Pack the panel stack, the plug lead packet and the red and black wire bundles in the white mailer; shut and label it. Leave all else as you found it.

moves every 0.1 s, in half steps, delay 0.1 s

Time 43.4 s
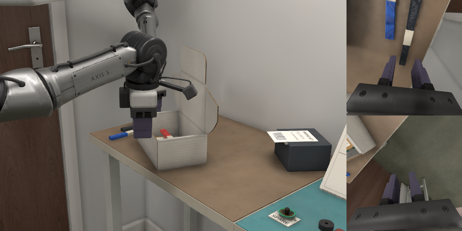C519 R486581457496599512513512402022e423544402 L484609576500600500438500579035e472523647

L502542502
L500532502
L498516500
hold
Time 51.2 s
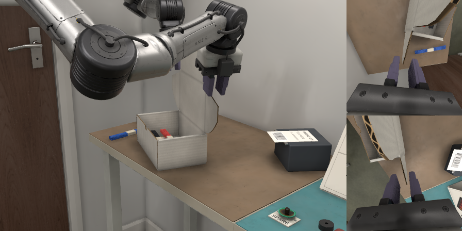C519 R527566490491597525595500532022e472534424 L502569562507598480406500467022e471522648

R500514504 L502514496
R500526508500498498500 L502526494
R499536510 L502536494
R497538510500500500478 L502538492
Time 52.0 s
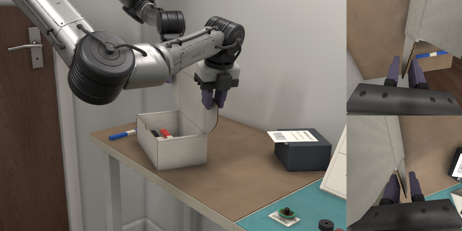C519 R527576493492597525594500533019e471538426 L503579560507598480406500467022e470527645

hold
L502500500500500500491
hold
hold
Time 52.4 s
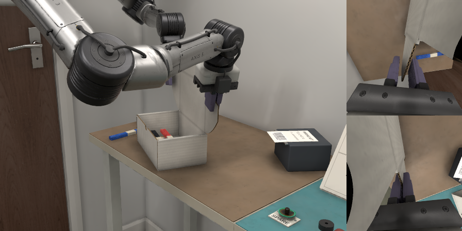C519 R526577493491597525594500533002e470538427 L503580560507598480406500467022e470527645

hold
L498498500500498500500
R500498500500508498500 L496498498498492498500
R496498498500518498500 L492498496494484496500
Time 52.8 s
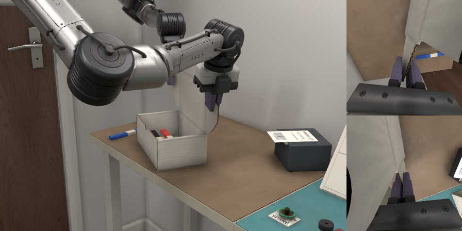C519 R526577493491597524594500533002e470538427 L503580560507598480406500467013e470527645

R492500496500526500500 L488498495488474495500
R492500496500532500500 L486498493486468493500
R490500499500536500500 L486498493486464493500
R490500499500536500500 L485498491485464491500
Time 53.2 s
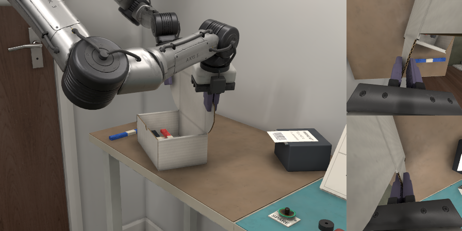C519 R525577493496597526599499517002e467540425 L501579559514596475413500452013e466529647

R488500499500536500500 L485498489485464489500
R490500501500536502500 L483498489487464489500
R490500501500536502500 L485498487489464489500
R490498501500536500500 L485498487489466487500
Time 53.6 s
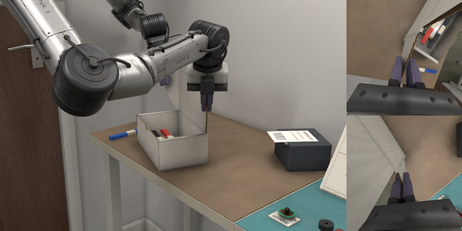C519 R523577493503596526600499491002e463543424 L498579557528592471428500431013e459533648

R488500503500538500500 L487498485489466487500
R488500503500538500500 L487500485489464487500
R490500503500536502500 L489500483491464485500e468538474
R490500505500534502500 L489498483493464484500
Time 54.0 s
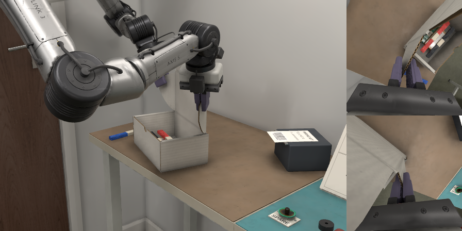C519 R521577493510596524594499465002e459546425 L495578555543586473448500415013e451540645

R490500507500536500500 L491498483495464484500
R490500507500536500500 L491500483495464484500
R490500507500536500500 L493500480495464482500
R490500509500536502500 L493500480497466482500
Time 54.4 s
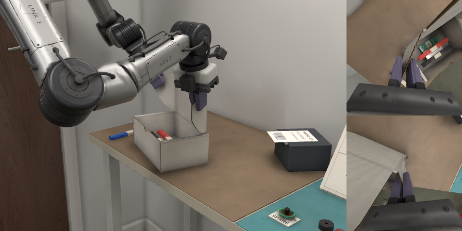C519 R519577494516596521582499442002e456549427 L493578551558580483471500404013e444548638

R492500508500536502500 L495500480499466482500
R492500508500534500500 L497500480499464482487
R492500508500534500500 L499502478499464484500
R493500510500536502500 L499502476501464484500e482538431
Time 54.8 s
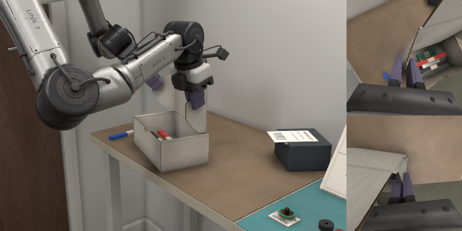C519 R517577496521596517564499423002e453553431 L492578548570571497496500400013e437557627

R493500510500536502500 L501502478503464488500e490534426
R493500510502534500500 L503502478504462492500
R490502507504534496500 L505502480502460494500e475530415
R488504505506532492500 L503504480502462492500e461526412
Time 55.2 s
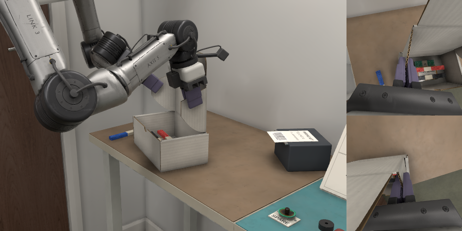C519 R516577498525596511543500410002e451556436 L492578543574565517522500402002e434565612

R484508503507526484500 L497508482503470486500e452520427
R482510501511520475500 L491514485507480478500e451512447
R478514497512510467500 L483520489510492471500e463504478
R478516495512502465500 L479524491510500469500
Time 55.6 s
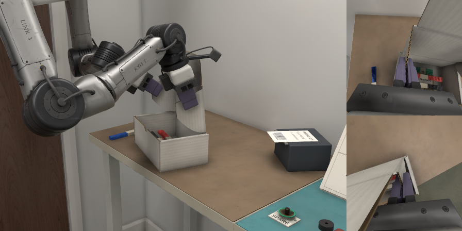C519 R513578498537592510524501403002e443560437 L492579540575556535543499410002e425569597

R480518495512498465500 L480528493512504467500
R480520495510500465500 L482532493512502467500
R480522493510500467500 L484534493512502467500
R482522493508500469500 L486536495510502469500
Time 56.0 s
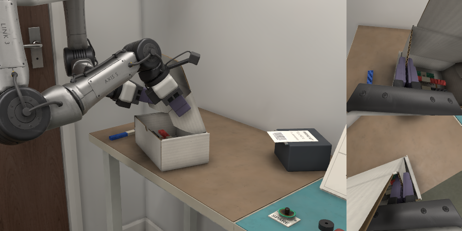C519 R509581497559578518523505403002e427562430 L488584538586531540543497410002e421569597

R486518495505500478500 L490532495507502476500
R490514497501500488518 L494526496505502482500
R494510496498500498500 L496518496
hold
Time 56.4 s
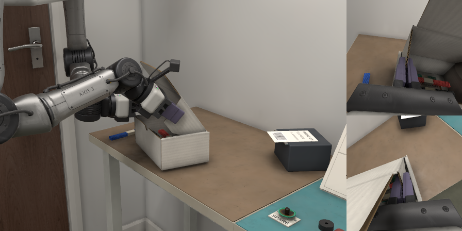C519 R506585496574563524525507403002e415562427 L486589538591509542542494409002e421569595

L500510498
hold
hold
hold
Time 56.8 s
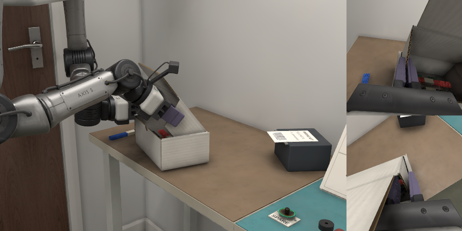C519 R506586496574564523525506403020e414562427 L485589537591506542542495409002e421569595

R500500502500500500500
hold
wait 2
R482484495 L500508500
R463468488500500500540
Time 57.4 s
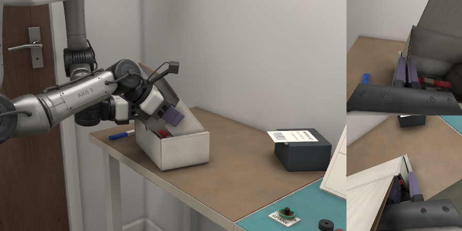C519 R506586496574564523525506403020e415562427 L485589537591506542542495409002e421569595

R455460483498500502540
R465464480496498502540
R490468473490492503540 L500508500496502506500
R514474461482486505540
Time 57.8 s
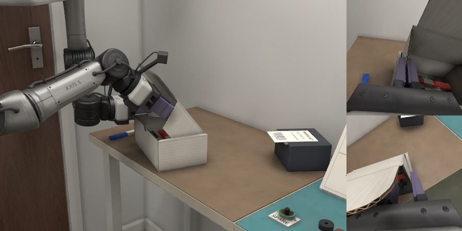C519 R498578493573565523525505403033e410560423 L485590537591506541541495409002e421569595

R531476452476482507534
R535478452472478508500
R533480456470474508500
R530482464473474510500
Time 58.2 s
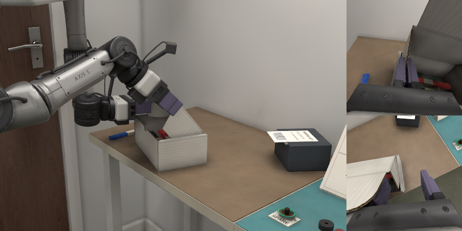C519 R503573484567571521537492407069e420554413 L485590537591506541541495409002e421569595

R528484470473474510500
R525486476475472510500
R519490485475472510500
R517490489475472510500
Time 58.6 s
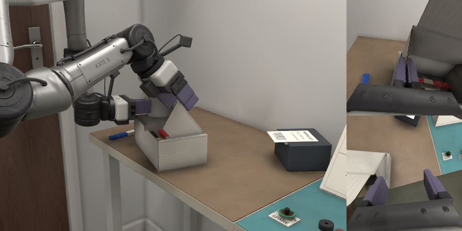C519 R509570478559579518555478420076e432546405 L485590537591506541541495409002e421569595

R516490495477472509500
R516490495477470511500
R514492499479470513500
R514490503479470513500
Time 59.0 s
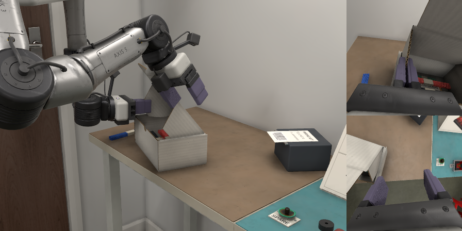C519 R512568476549586515572470437076e442540404 L485590537591506541541495409002e421569595

R514488507479470513500
R517484511481470513500
R519480515483470515500
R519476521483470519500
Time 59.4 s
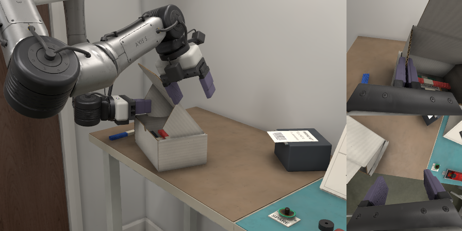C519 R516565477538592511586470459076e452536405 L485590537591506541541495409002e421569595

R516474531483470519500
R508474542485468519500
R499476552487468517500
R492476561487468517500
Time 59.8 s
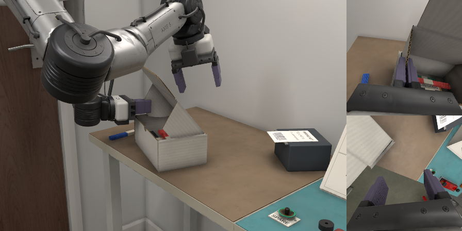C519 R519560483523597507596478483076e465532412 L485590537591506541541495409002e421569595

R482480569489466515500
R474484574491464515500e555478555
R466488576493464512500e559462549
R465486578493464512500e563450548
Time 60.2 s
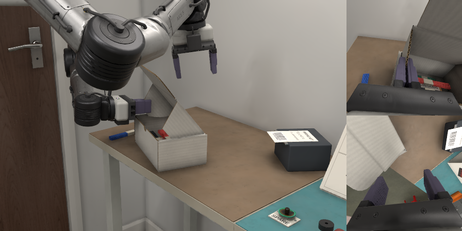C519 R516556497511599504599489508076e477529423 L485590537591506541541495409002e421569595

R461490578495464512500e559448553
R460494573495466512500e547460555
R463502552496476508500
R466510528498484506500
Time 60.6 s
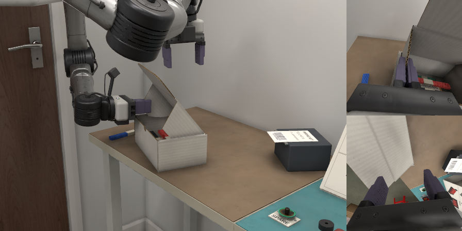C519 R508554513502600500594498534076e489519434 L485590537591506541541495409002e421569595

R464522504
R463532490
R465540484
R469544486
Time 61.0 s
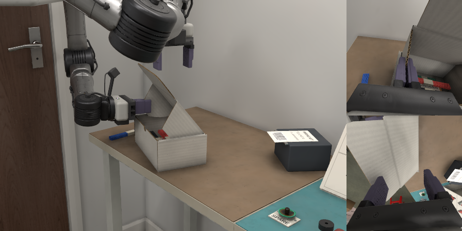C519 R501558516500600499592501540076e488522436 L485590537591506541541495409002e421569595

R475546489
R481552491
R492558496
R502560500500500498495
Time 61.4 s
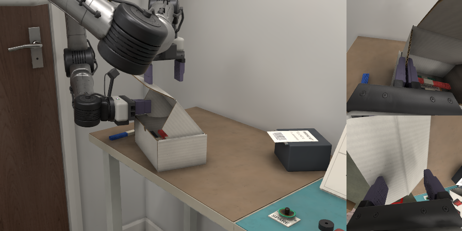C519 R496567513499600500592501540076e484526433 L485590537591505541541495409002e422569595

R510556503
R514546505
R512532503
hold
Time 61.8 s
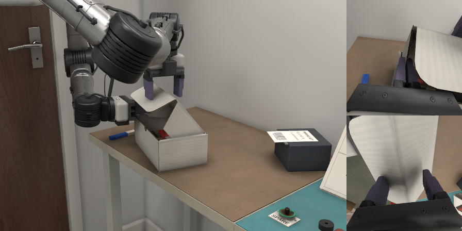C519 R496577513499600499592502540071e481530434 L486590537591505541541495409002e422569595

hold
hold
hold
hold
L498500500500500500500
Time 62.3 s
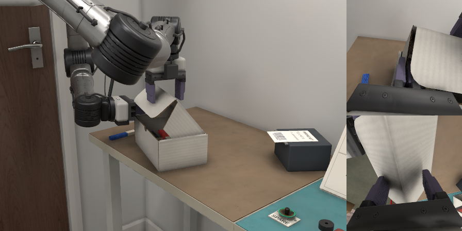C519 R497578514499600499591501540071e481531434 L486590537591505541541495409002e422569595

hold
R502504502
hold
L500500500498500500516
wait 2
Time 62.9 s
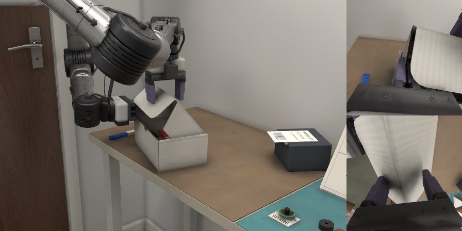C519 R497579514499600499591501540071e481531434 L485590537591505541541496409002e422569595

hold
hold
L502498500
L502498500
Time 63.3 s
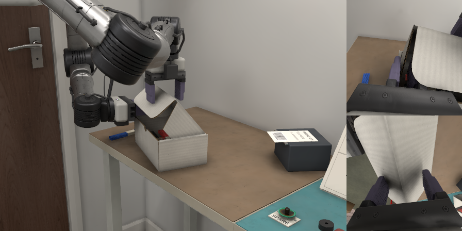C519 R497579514499600499591502540071e481530434 L485590537591505541541495409018e422569595

L492500496496500504500
L477500489494500506500
L457498481
R504506502502500498494 L442496475e445498479
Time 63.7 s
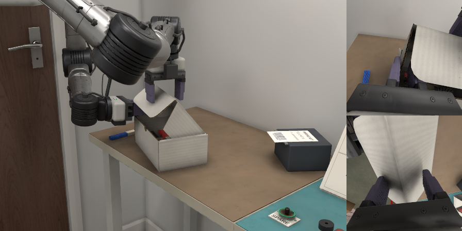C519 R497578514499600498591502540072e481530434 L482590536591508541541494409018e420569595

R502516502506504494500 L445496477e441498478
R500530502509508485500 L457496483
R500540502513508477500 L475496489
R506546506516506465500
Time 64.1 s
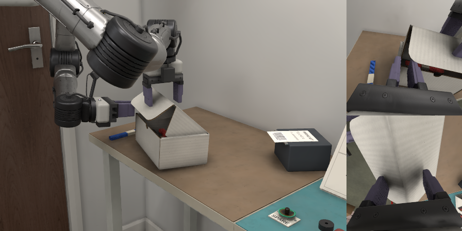C519 R496581513503600501592497538069e480532433 L473590532591509541541495409018e411569591

R502544504518504461500
R496542500518502459500
R494538500518502461500
R494536496514502465510
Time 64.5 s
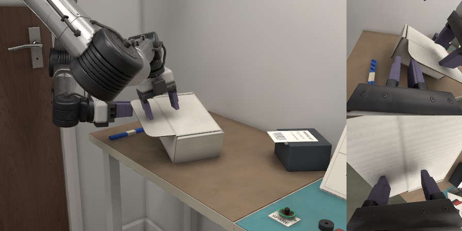C519 R495587513527596512589471535065e473536428 L472590531591510541541495409018e410569590

R492542496509502475500
R490546495499502490516
R488550493490502509500
R481554491485500521500
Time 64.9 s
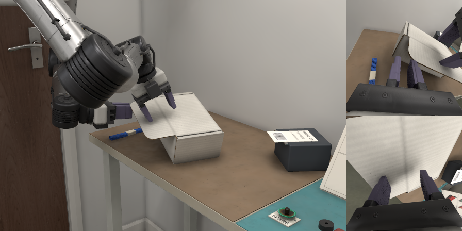C519 R494587513536592517586460532064e468539424 L471592532591511541541496409017e409569590

R475558489482500529500 L506480500
R474558494482500529500
R473564488480500529500
R473568482480502527500
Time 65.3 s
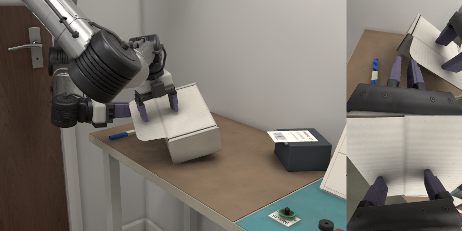C519 R493589514516598511591481536077e472537427 L471591533591510541542496409016e409569591

R496500492500500500500 L496502492500500500500
R495498490
R498502494500502492497 L498500492
hold
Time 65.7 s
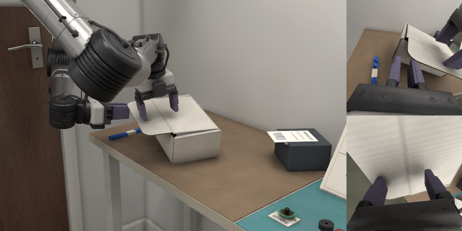C519 R493588512513598512592483536079e473537427 L469592531591511541542496409018e408569590

R498506506498500500500
hold
hold
hold
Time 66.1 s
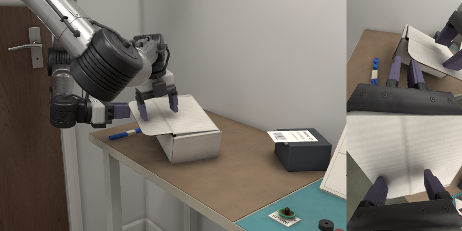C519 R493588513513599510592484536076e473537428 L470591532591511541542496409018e408569591

hold
hold
hold
R496504500500500498504
R498498500
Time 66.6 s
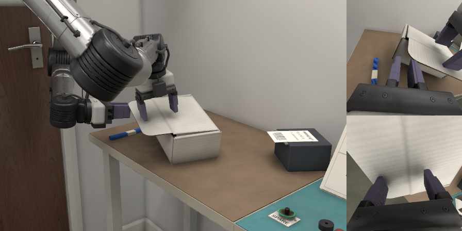C519 R493588513513599510592484536076e473537428 L470591532591511541542496409018e409569591

R496494500
R498490500
R498488500
R500484500
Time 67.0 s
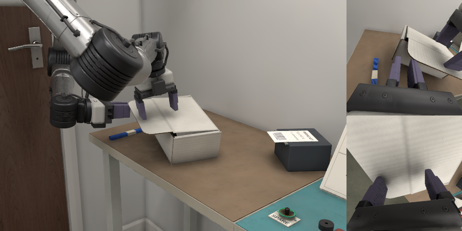C519 R493587513513599510592484536080e473536428 L470591532591510541542496409018e409569591

R502482498
R502478498
R502472500
R500464502
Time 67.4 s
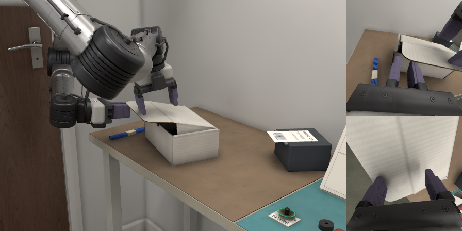C519 R493583513514599510592484536080e474535427 L470591532591510541542496409018e409569591

R500458502
R500456500
R502464500
R502476500
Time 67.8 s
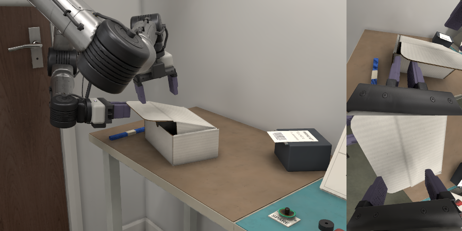C519 R492575513514599510592483536080e477532427 L470591532591510541542496409018e409569591

R500488500
hold
R500500500
hold
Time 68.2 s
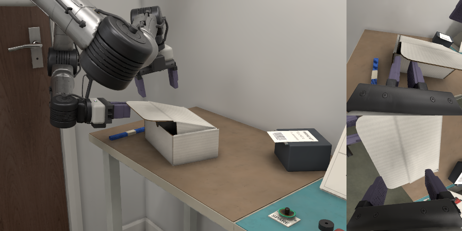C519 R493572513514599510592484536080e478531427 L470591532591510541542496409018e409569591

hold
hold
R495504488506498496460
R493508476513494489460
R490510465521490483460
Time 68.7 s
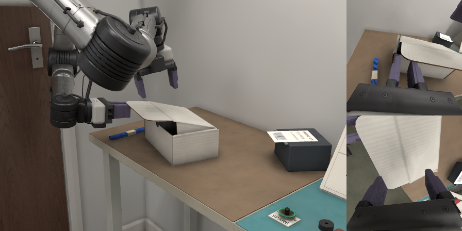C519 R492572512516598513591481537080e477531426 L470591532591510541542496409018e409569591

R490508463527488476500
R488510461529488474460
R486512461529488474500
R484516461529488474500
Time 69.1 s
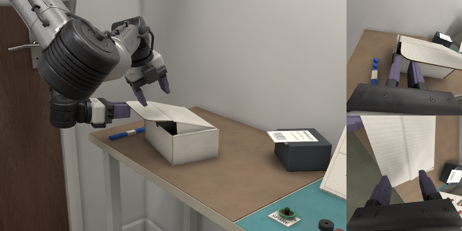C519 R490574504529590532583459538054e465531411 L470591532591510541542496409018e409569591

R484520463528486472500
R482522463526488470500
R482522465526488470500
R484520471526488470500
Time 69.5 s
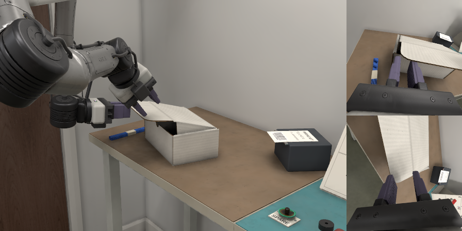C519 R486578497542575551569437535036e448529397 L470591532591510541542496409018e409569591

R487518477526490470500
R489514485524490470500
R491514490524490470500
R496510498524492469500
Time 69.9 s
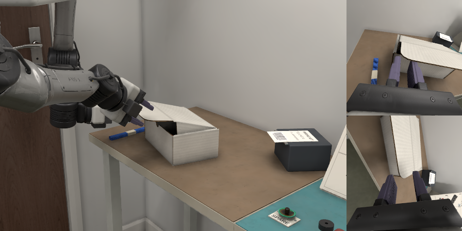C519 R484582492551554567551418527036e432530390 L470591532591510541542496409018e409569591

R496510504524492467500
R496510508524494467500
R499510510522494469500
R501510510516496473500
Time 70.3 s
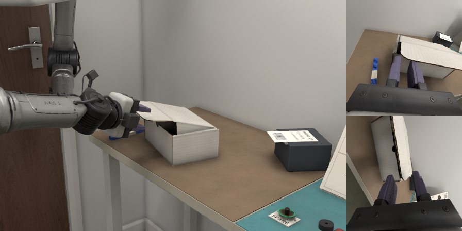C519 R483584493557529577529405514036e413539395 L470591532591510541542496409018e409569591

R505508512513498479500
hold
hold
hold
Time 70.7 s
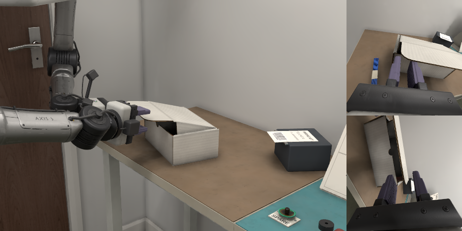C519 R484585495558517580517402508036e401549406 L470591532591510541542496409018e409569591

hold
hold
R500500502
R500500502
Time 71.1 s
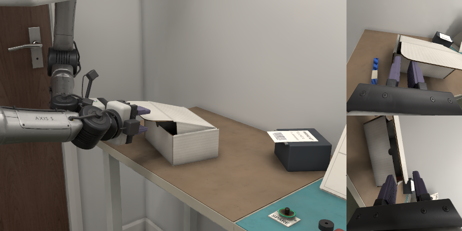C519 R484585495558517579517402508036e401548406 L470591532591510541542496409018e409569591

R500500502
R500500502
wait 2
R509502510
R515504521502500498500
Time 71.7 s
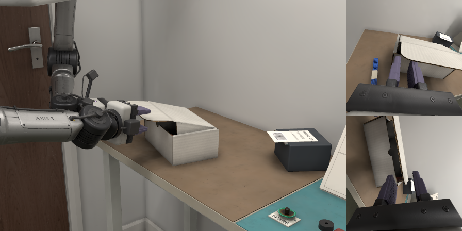C519 R484585495558517579517402508036e401549406 L470591532591510541542496409018e409569591

R522504527
R520506527
R520506525
R517504521
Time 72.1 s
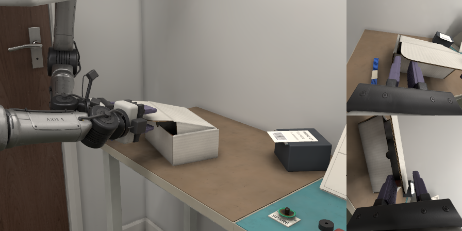C519 R488586501559515580516402507036e405552409 L470591532591510541542496409018e409569591

R511502513
hold
hold
R498500500500500500464
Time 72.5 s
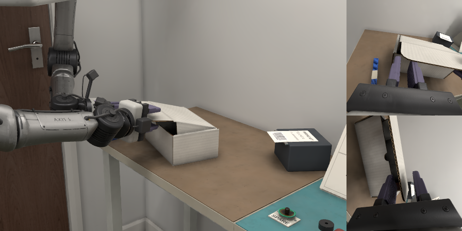C519 R490587503559515580516402507036e408553411 L470591532591510541542496409018e409569591

hold
R500500500
hold
hold
